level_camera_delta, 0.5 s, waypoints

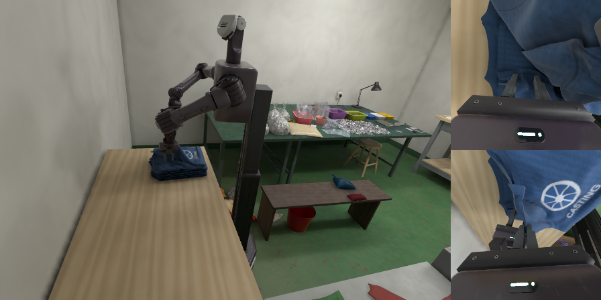R -274 630 1324, 3 89 -46, 86 21 46, 4. L -287 750 1251, -6 98 18, 94 0 33, 34. Base. Camera 852, 4 46 89, 100 -9 0

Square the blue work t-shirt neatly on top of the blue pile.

R500500500500500500501 L564460467502496500516 B500500500
